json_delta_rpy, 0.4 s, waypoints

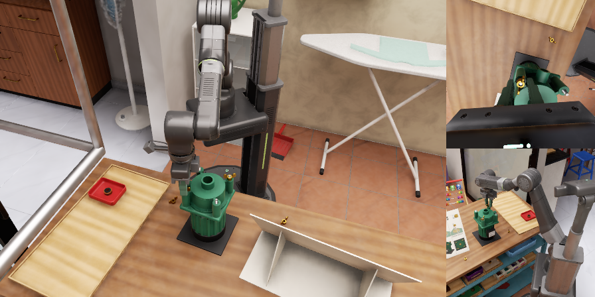R 373 514 242, 0 0 -100, -43 -90 0, 26. Base. Camera 552 1203 1037, -29 -68 -67, -92 38 2

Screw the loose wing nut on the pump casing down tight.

{"arm": {"position": {"x": 23.7, "y": 4.0, "z": 23.0}, "rotation": {"roll": 0.0, "pitch": 0.0, "yaw": 7.7}, "grip": 0.00}}
